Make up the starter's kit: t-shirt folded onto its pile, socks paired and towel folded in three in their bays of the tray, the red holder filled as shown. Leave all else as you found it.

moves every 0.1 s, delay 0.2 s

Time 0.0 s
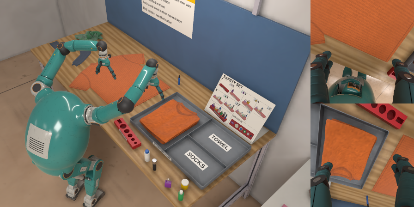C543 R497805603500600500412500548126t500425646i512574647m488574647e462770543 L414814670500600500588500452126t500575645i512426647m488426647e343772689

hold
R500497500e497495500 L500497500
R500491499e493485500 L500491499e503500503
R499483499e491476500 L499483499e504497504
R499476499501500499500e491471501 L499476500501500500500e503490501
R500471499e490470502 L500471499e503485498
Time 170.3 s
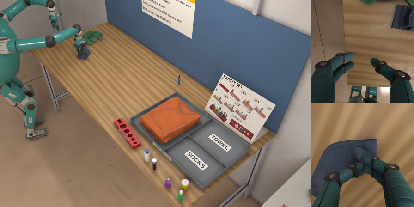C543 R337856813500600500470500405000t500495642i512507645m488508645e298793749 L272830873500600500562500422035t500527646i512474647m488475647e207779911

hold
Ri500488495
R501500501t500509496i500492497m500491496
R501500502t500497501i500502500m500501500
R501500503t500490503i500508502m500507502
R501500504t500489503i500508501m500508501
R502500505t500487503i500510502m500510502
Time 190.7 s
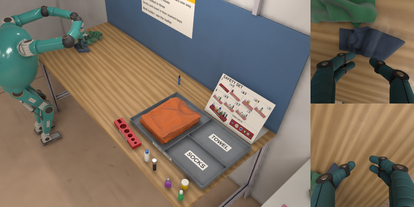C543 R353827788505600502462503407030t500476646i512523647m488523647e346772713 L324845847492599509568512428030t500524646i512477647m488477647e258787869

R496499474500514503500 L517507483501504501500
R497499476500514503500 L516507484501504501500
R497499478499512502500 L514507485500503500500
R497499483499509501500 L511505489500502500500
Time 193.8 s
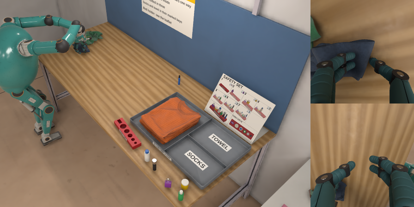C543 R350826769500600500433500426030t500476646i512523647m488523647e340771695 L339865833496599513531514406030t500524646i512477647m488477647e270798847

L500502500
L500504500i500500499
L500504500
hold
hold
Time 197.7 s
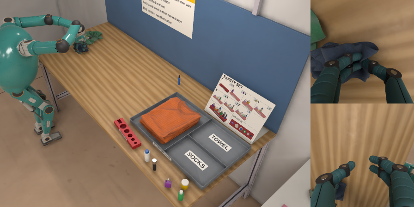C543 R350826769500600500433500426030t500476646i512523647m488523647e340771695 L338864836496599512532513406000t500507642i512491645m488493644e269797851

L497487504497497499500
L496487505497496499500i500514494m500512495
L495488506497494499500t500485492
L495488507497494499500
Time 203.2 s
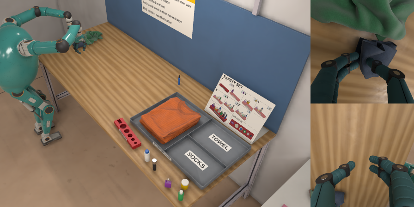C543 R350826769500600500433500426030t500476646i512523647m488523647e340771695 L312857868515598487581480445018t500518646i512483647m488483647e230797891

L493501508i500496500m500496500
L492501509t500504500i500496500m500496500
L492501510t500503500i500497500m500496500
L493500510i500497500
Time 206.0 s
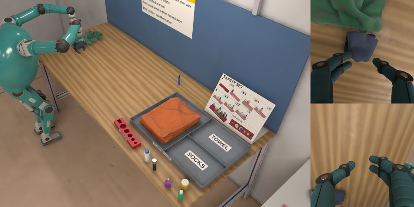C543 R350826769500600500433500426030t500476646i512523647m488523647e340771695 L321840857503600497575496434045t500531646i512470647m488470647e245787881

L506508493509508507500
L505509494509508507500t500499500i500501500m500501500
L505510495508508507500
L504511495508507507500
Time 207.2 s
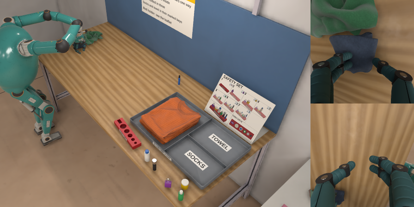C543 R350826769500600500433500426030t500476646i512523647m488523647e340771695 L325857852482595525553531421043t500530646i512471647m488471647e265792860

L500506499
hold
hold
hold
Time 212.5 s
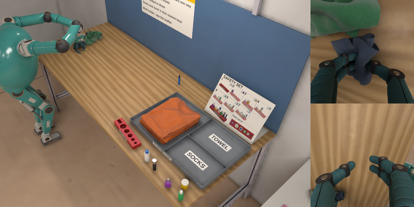C543 R350825769500600500433500426030t500476646i512523647m488523647e340771695 L325864853483595526553531421011t500511642i512484645m488484645e264796860

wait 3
Li500516495
hold
hold
Lm500515495
Li500516494
hold
hold
L499501501
L499496502
L498489502t500486494m500515494
L498482502m500515494
L498476503496499497500t500485493i500515494m500515494
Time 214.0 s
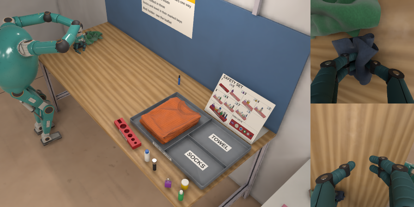C543 R350826769500600500433500426030t500476646i512523647m488523647e340771695 L324863853483595526553531421010t500511642i512485646m488485646e264796861

L497475503493497495500
L495475504492496494500m500515494
L495476504491497494500
L494476504492497494500
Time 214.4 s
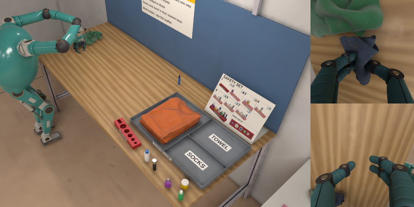C543 R350825769500600500433500426030t500476646i512523647m488523647e340770695 L323854854486597520556525421009t500512643i512486645m488486645e260790866

L494478503493497495500
L493479501495498497500
L491480499497500498500
L488481497497500498500
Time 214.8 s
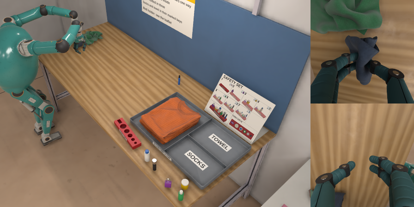C543 R350825769500600500433500426030t500476646i512523647m488523647e340770695 L321843856494600508561510421009t500512643i512486645m488486645e253786874

L486482495
L484482493498500499500
L483482492497500499500
L483485492497500499500e486490509
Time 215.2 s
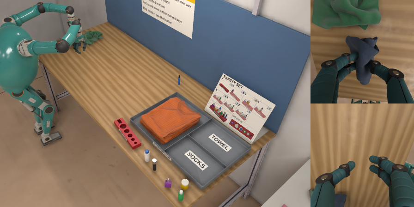C543 R350825769500600500433500426030t500476646i512523647m488523647e340771695 L316834854497600504562505421009t500512643i512487645m488486645e248782879

L484487492498500499500
L487490494
L492494496499500500500
L496498498
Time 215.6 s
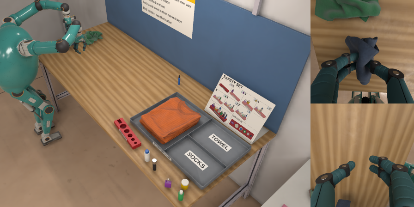C543 R350826769500600500433500426030t500476646i512523647m488523647e340771695 L308827851500600501562501421009t500512643i512487645m488487645e242778883

hold
hold
hold
hold
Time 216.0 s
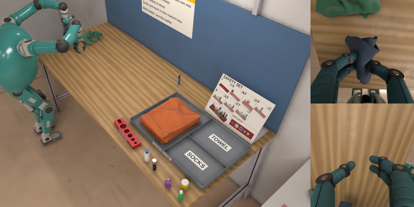C543 R350825769500600500433500426030t500476646i512523647m488523647e340771695 L306826850500600500562500421009t500512643i512487645m488487645e240777884

hold
hold
hold
R496499499500501500500t500499500i500501500m500501500 L502498497500498500500
R492497499500502500500t500497500i500503500m500503500 L504496495500495500500
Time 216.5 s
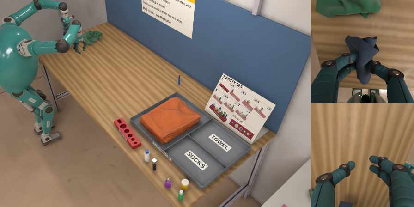C543 R350826769500600500433500426030t500476646i512523647m488523647e340771695 L306826850500600500562500421009t500512643i512487645m488487645e240777884

R487495498500503500500 L506493492500491500500
R483494497500504500500t500497500i500503500m500503500e496493497 L508491490500489500500
R482493497500505500500t500497500i500503500m500503500 L509490489500488499500
R481492497500505501500t500497500i500503500m500503500 L509490488500488499500
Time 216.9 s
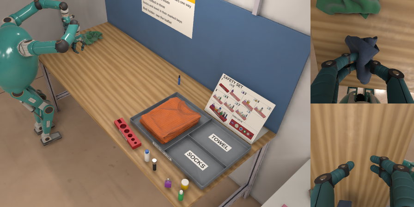C543 R346824769500600500431500428035t500474646i512525647m488526647e340770694 L308823847499600500569500428009t500512643i512487645m488487645e242776882

R480492497500505501500t500496500i500504500m500504500 L509490488500488500500
R480492498500505500500 L509491489500488500500
R482493498500505500500t500496500i500504500m500504500 L509491490500488500500
R484494498499504501500 L508491491500489500500
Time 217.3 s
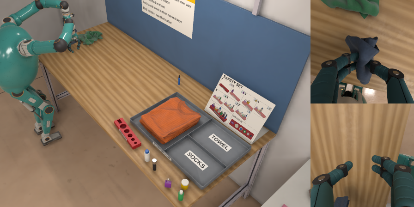C543 R337821767500600500425500434042t500470646i512529647m488529647e338768693 L312819842500600500581500441009t500512643i512487645m488487645e247773878

R488495498499503501500t500497500 L506494492500492500500
R492497498500502500500 L504496495500495500500
R496499499i500501500
hold
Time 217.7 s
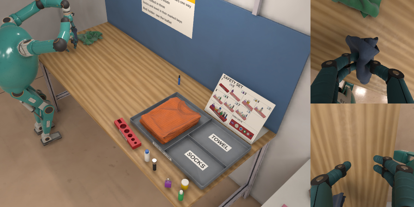C543 R330818766500600500421500438049t500466646i512532647m488532647e337766692 L315816838500600500589500454008t500512643i512487645m488487645e251771873

hold
R500500500 L500500500
hold
hold
L500500500500499500500
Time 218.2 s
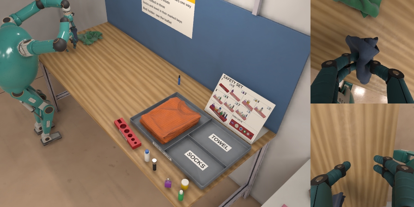C543 R330818766500600500421500438050t500466646i512533647m488532647e337766692 L315816838500600500589500454008t500512643i512487645m488487645e251771873

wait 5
B500499500
B500497500
B500495500
B500493500
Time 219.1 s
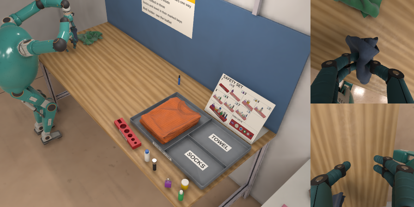C543 R330818766500600500421500438050t500466646i512533647m488532647e337766692 L315816838500600500589500455008t500512643i512487645m488487645e251771873

B500492500
B499490500
B499488500
L500500499 B500486500
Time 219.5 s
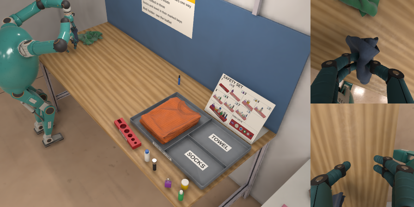C543 R332818764500600500421500438050t500466646i512533647m488532647e339766690 L317816835500600500589500455008t500512643i512487645m488487645e252771871

B500484499
B500483499
B500481500
B499479500
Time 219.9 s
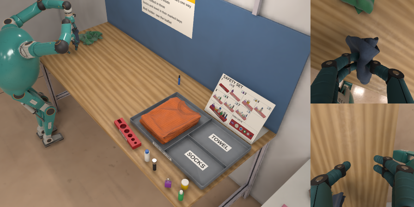C543 R335818759500600500421500438050t500466646i512533647m488532647e343766685 L321816831500600500589500455008t500512643i512487645m488487645e256771866

B499478500
B500477500
B500475499
B499474499
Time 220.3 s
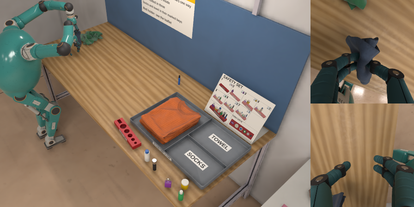C543 R341818752500600500421500438050t500466646i512533647m488532647e348766678 L326816823500600500589500455008t500512643i512487645m488487645e262771859

B499472500
Lt500484492 B500471500
B500470499
B499469499
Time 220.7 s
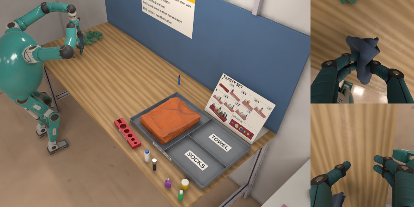C543 R348818743500600500421500439050t500466646i512533647m488532647e355766668 L334816814500600500589500455008t500512643i512487645m488487645e269771850

B499467500
B499466500
B500465499
B500465499
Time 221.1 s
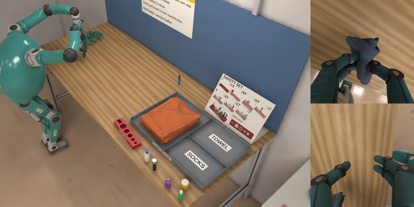C543 R356818732500600500421500439050t500466646i512533647m488532647e363766657 L342816803500600500589500454008t500512643i512487645m488487645e278771839

B499464500
B499463500
B499462499
B499462499
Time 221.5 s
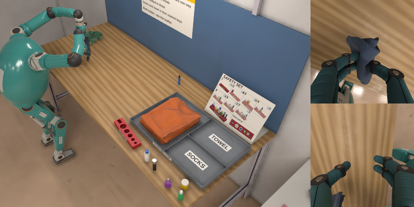C543 R366818719500600500421500439050t500466646i512533647m488532647e373766644 L352816790500600500589500454008t500512643i512487645m488487645e287771826

B499462500
B500461500
B500460499
B499460499
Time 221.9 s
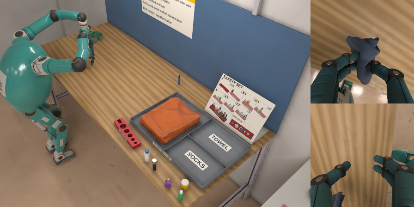C543 R376818705500600500421500439050t500466646i512533647m488532647e383766631 L362816776500600500589500454008t500512643i512487645m488487645e298771812

B499460499
B499460500
B499460500
B499460499
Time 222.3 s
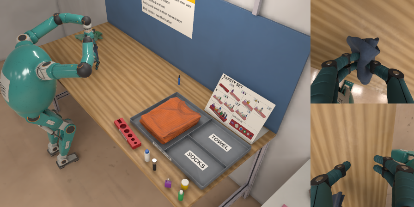C543 R387818691500600500421500439050t500466646i512533647m488532647e393766616 L373816762500600500589500454008t500512643i512487645m488487645e309771798

B499460499
B500460499
B500460500
B499461500
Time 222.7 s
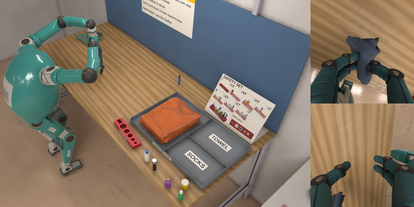C543 R398818676500600500421500439050t500466646i512533647m488532647e404766602 L384816748500600500589500454008t500512643i512487645m488487645e320771784

B499462499
B499462499
B499462499
B499463500
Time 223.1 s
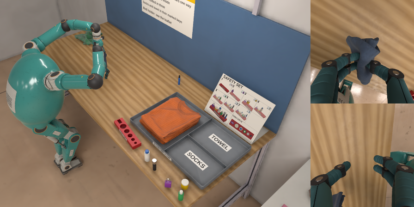C543 R408818662500600500420500439050t500466646i512533647m488532647e414766588 L395816734500600500589500454008t500512643i512487645m488487645e330771770

B500464500
B500465500
B499466499
B499467499
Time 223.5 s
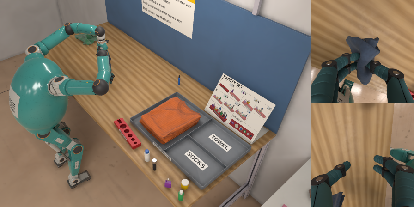C543 R418818649500600500420500439050t500466646i512533647m488532647e424766575 L405816720500600500589500453008t500512643i512487645m488487645e340771757

B499468499
B500469500
B500470500
B499471500
